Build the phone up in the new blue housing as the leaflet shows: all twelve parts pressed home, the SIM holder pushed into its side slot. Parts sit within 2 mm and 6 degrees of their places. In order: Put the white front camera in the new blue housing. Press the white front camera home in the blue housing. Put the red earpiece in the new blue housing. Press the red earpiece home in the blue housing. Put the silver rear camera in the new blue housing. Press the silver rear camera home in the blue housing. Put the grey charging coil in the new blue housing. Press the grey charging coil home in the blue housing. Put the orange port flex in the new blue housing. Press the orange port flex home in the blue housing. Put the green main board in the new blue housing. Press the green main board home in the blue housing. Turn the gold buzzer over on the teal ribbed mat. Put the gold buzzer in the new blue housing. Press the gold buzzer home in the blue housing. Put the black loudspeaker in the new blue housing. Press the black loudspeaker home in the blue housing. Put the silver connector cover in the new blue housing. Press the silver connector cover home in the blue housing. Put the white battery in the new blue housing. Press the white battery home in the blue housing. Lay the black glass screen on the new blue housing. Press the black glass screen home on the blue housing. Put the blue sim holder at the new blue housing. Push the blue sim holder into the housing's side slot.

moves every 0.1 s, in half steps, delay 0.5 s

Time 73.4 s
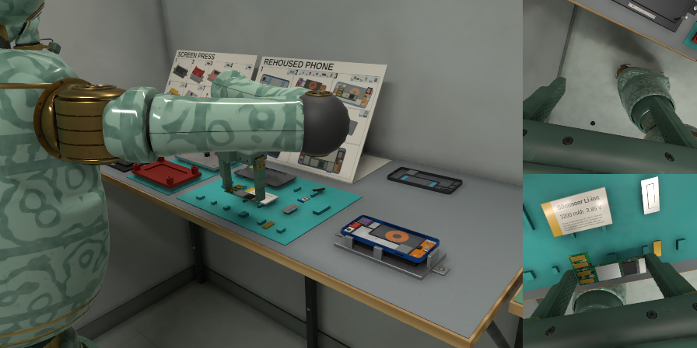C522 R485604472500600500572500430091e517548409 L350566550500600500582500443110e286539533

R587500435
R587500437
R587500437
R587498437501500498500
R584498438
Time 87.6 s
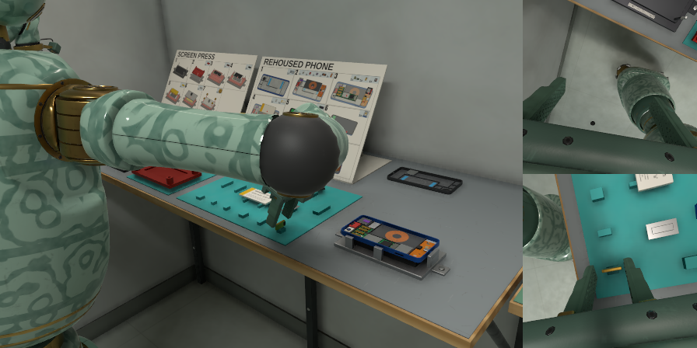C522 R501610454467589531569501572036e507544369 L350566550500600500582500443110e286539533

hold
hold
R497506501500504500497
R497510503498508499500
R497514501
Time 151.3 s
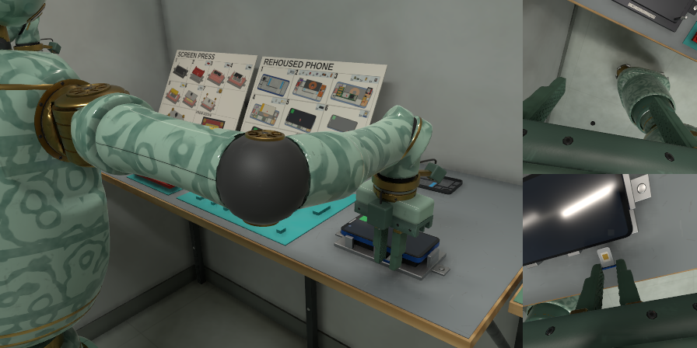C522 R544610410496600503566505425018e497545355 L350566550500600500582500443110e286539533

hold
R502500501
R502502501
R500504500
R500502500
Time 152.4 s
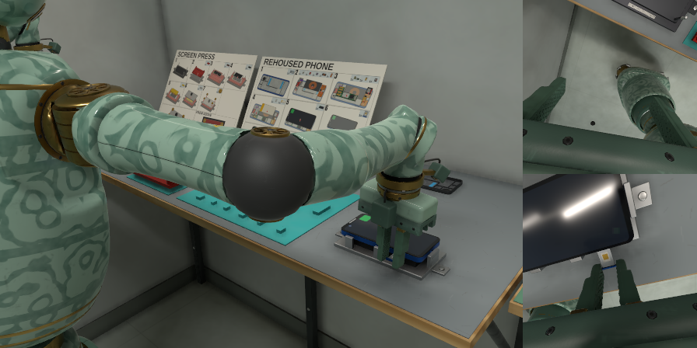C522 R546610411495600504566506425018e499545357 L350566550500600500582500443110e286539533

R503498503
R508498509
R511498512
R510500509500500500509
R505500506
R502498501500500500510
R501498498500500500506
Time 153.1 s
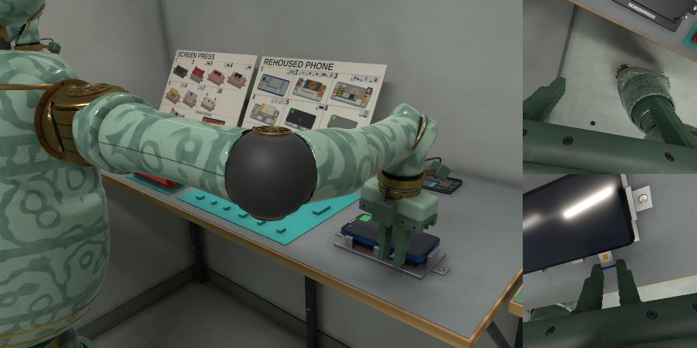C522 R546610412495600504566506425018e499545358 L350566550500600500582500443110e286539533

hold
R494500494
R488500490501500498500
R491500489497492495500
R495500494492486491500
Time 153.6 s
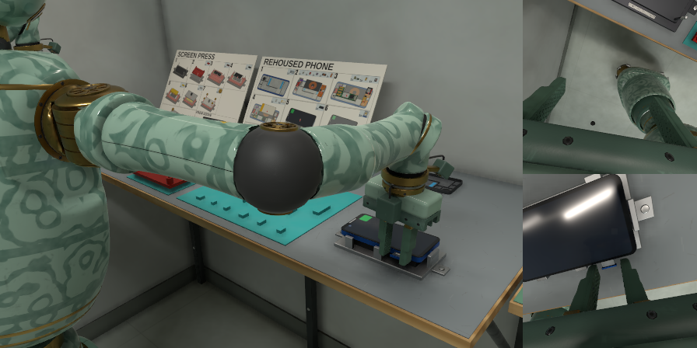C522 R548610414495600504566506425025e501544360 L350566550500600500582500443110e286539533

R499500497494490492500
hold
R499500497500498500500
R498500499500500500484
R500500500500500500500
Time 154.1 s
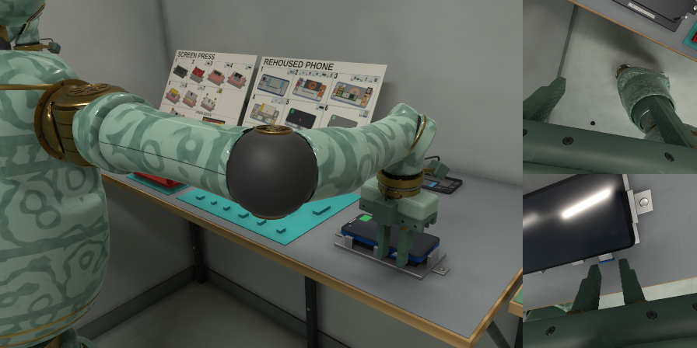C522 R547610412498600502569503427025e499545358 L350566550500600500582500443110e286539533

R500498500
hold
hold
R503500503
R506500506
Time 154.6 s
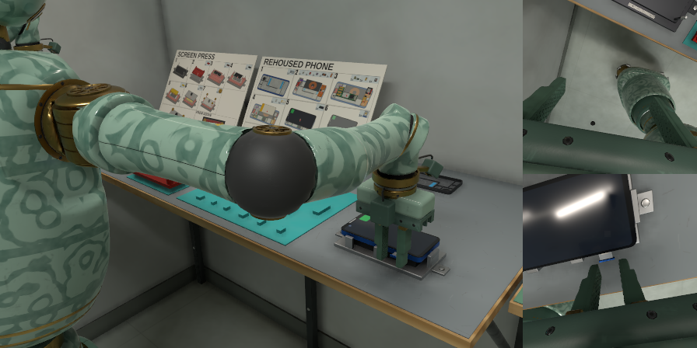C522 R546610412500600500571500429011e499544358 L350566550500600500582500443110e286539533

R508500509
R508498509
R508498509
R506498506
R503500503
hold
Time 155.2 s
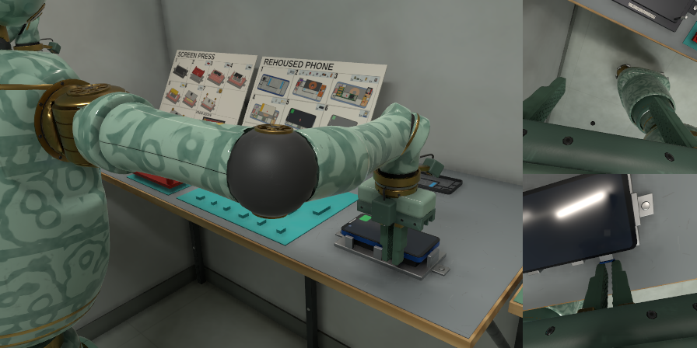C522 R547610413500600500571500430008e500544359 L350566550500600500582500443110e286539533

hold
R494496494
R487488488500500500540
R483468486500500500540
R486450491500500500540
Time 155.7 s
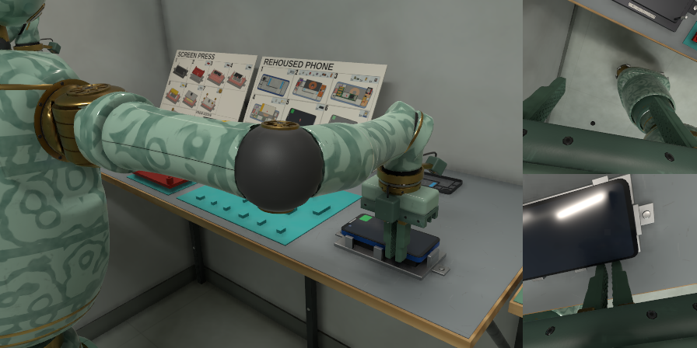C522 R549610414500600500571500430008e501544360 L350566550500600500582500443110e286539533

R489440496500500500540e495504490
R492442500500500500540
R494456500500500500529
R496472499
R498486499
hold
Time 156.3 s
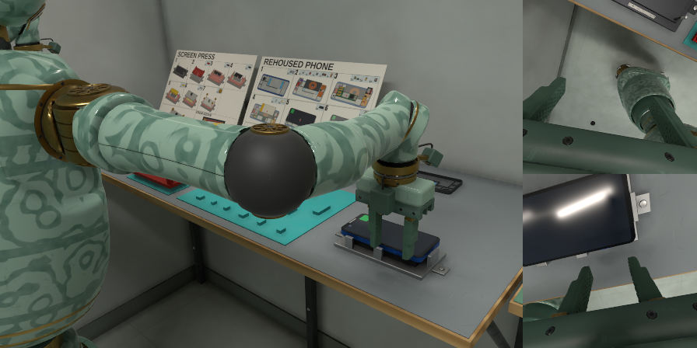C522 R546604412500600500571500430049e499544357 L350566550500600500582500443110e286539533

R500500500
hold
hold
hold
hold
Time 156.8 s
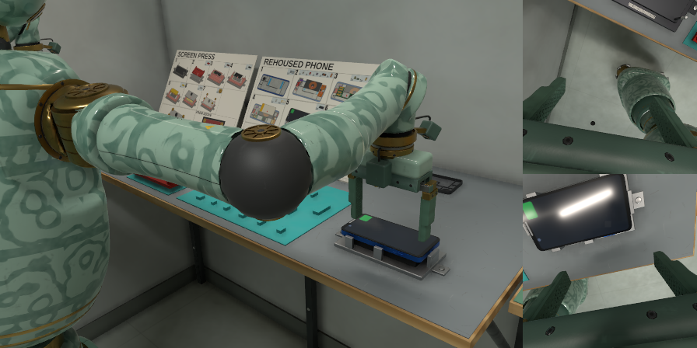C522 R545594412500600501571500430110e498544356 L350566550500600500582500443110e286539533

hold
hold
hold
hold
hold
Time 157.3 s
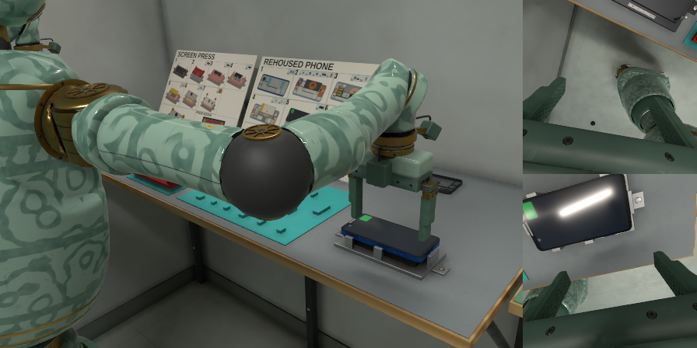C522 R545594412500600500571500430110e498544357 L350566550500600500582500443110e286539533

hold
hold
hold
hold
hold
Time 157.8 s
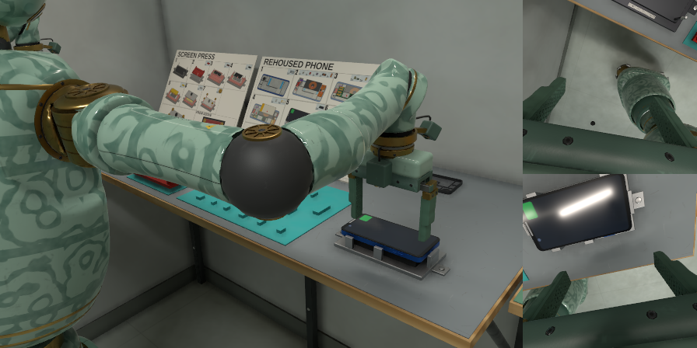C522 R545594412500600500571500430110e498544357 L350566550500600500582500443110e286539533

done
